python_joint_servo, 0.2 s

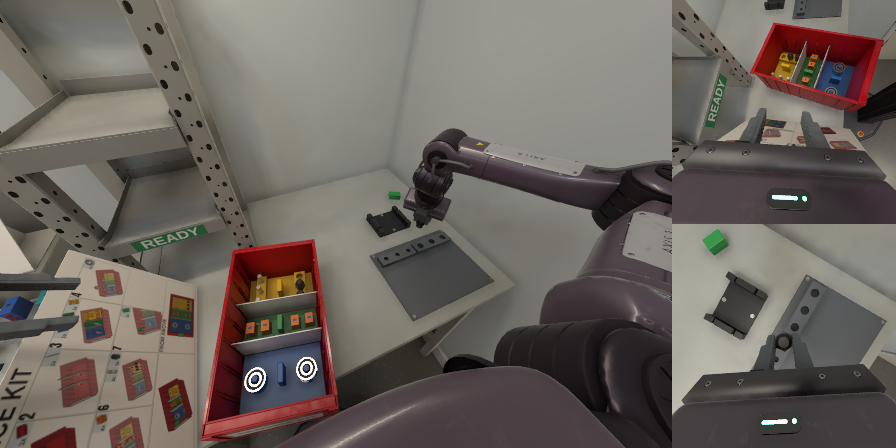R joints 108 76 -113 101 -80 -20 -11, 481 -487 156, 22 -33 -92, -83 -56 1, 23. L joints 98 88 -71 119 -77 35 -137, 423 258 335, 22 -60 -77, -97 -6 -23, 50. Torso joints 787. Base. Head -24 45. Camera 129 -34 645, 64 -29 -71, -41 -91 0
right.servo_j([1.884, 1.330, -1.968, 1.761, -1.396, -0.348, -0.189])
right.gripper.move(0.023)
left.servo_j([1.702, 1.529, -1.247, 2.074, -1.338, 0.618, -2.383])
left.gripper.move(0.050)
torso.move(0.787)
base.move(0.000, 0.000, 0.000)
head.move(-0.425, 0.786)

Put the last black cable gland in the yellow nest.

right.servo_j([1.983, 1.204, -2.059, 1.861, -1.438, -0.299, 0.001])
right.gripper.move(0.000)
left.servo_j([1.700, 1.532, -1.248, 2.075, -1.336, 0.618, -2.384])
torso.move(0.788)
head.move(-0.422, 0.786)
